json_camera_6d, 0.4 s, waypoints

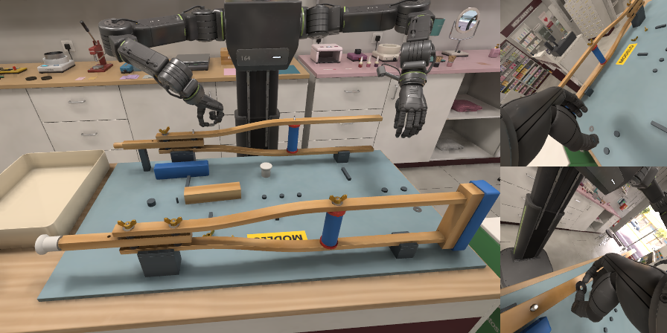R -120 -129 880, 2 83 55, 83 -32 46, 8, tips 15 24 91, 15 52 91, 6 37 54, -8 35 48, -18 35 43. L 408 -103 762, 1 83 55, 25 -54 81, 40, tips 13 -13 104, 17 -66 106, 3 -66 106, -11 -67 102, -23 -68 92. Base. Camera 551, -1 -83 -55
{"right": {"position": [-0.120, -0.129, 0.880], "rotation": [-0.557, -0.449, 0.699, 0.830, -0.318, 0.457], "gripper": 0.008, "thumb": [0.015, 0.024, 0.091], "index": [0.015, 0.052, 0.091], "middle": [0.006, 0.037, 0.054], "ring": [-0.008, 0.035, 0.048], "little": [-0.018, 0.035, 0.043]}, "left": {"position": [0.408, -0.103, 0.762], "rotation": [-0.969, -0.129, 0.211, 0.247, -0.535, 0.808], "gripper": 0.040, "thumb": [0.013, -0.013, 0.104], "index": [0.017, -0.066, 0.106], "middle": [0.003, -0.066, 0.106], "ring": [-0.011, -0.067, 0.102], "little": [-0.023, -0.068, 0.092]}, "base": [0.000, 0.000, 0.000]}

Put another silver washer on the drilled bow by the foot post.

{"right": {"position": [-0.184, -0.127, 0.886], "rotation": [-0.559, -0.455, 0.693, 0.829, -0.316, 0.461], "gripper": 0.000, "thumb": [0.015, 0.029, 0.089], "index": [0.015, 0.048, 0.089], "middle": [0.006, 0.037, 0.055], "ring": [-0.008, 0.035, 0.048], "little": [-0.018, 0.035, 0.043]}, "left": {"position": [0.378, -0.163, 0.781], "rotation": [-0.831, -0.306, 0.464, 0.556, -0.469, 0.686], "gripper": 0.041, "thumb": [0.013, -0.012, 0.104], "index": [0.017, -0.066, 0.106], "middle": [0.003, -0.066, 0.106], "ring": [-0.011, -0.066, 0.102], "little": [-0.023, -0.068, 0.092]}, "base": [0.000, 0.000, 0.000]}
